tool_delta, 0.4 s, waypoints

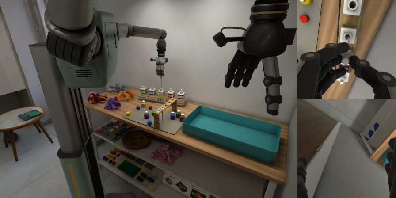R 227 159 371, 0 100 0, 0 0 100, 126, tips 0 -75 145, 23 74 147, 0 74 147, -23 74 147. L 88 416 1433, -2 100 -4, 40 5 91, 8, tips 0 12 145, 23 -5 146, 0 -14 148, -23 -6 146. Base. Camera 670, -2 41 91, 100 5 0

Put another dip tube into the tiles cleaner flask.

R500500500500500500500 L500498511500500500492t500496498i500499500m500508497r500499501 B500500499
